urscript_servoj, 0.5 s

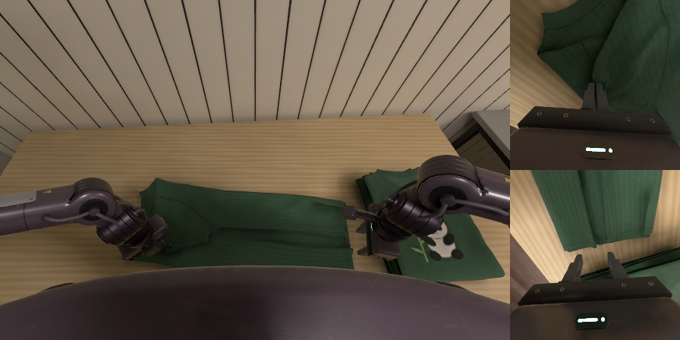R joints 82 84 -107 140 -74 -20 -115, 259 -280 113, 0 0 -100, 98 -20 0, 47. L joints 79 76 -121 130 -56 -28 -4, 267 276 39, 2 -1 -100, 65 -76 2, 3. Torso joints 788. Base. Head 0 58. Camera 122 0 684, 53 0 -85, 0 -100 0
servoj([1.4254, 1.4610, -1.8694, 2.4455, -1.2835, -0.3493, -2.0056]) # right
rq_move(147) # right
servoj([1.3853, 1.3291, -2.1139, 2.2620, -0.9751, -0.4840, -0.0641]) # left
rq_move(249) # left
set_torso([0.788])
set_base([0.000, 0.000, 0.0000])
set_head([-0.0025, 1.0119])

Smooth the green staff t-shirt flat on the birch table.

servoj([1.3713, 1.3122, -2.1220, 2.2377, -0.9677, -0.4736, -0.1643]) # left
rq_move(255) # left
set_head([-0.0050, 1.0109])
